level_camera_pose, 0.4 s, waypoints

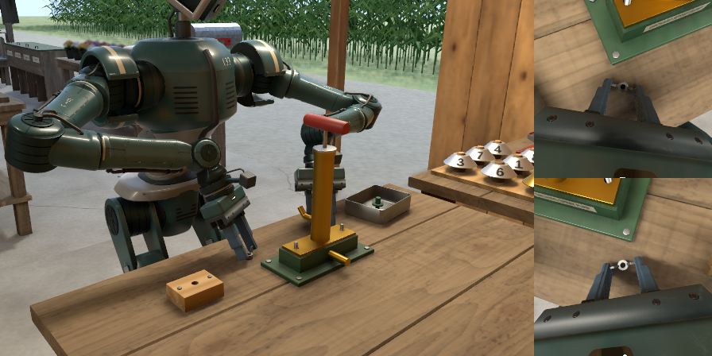R -36 467 935, 43 89 -17, -36 -1 -93, 37. L 131 467 1078, 5 88 -47, -99 0 -10, 37. Base. Camera 1338, 0 32 95, 100 -1 0
R491617484543589483464499407037 L533617519505588453401500490037 B500500500

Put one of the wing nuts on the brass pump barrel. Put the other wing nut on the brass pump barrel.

R501601478544589486471499404033 L536601509504588453400500492033
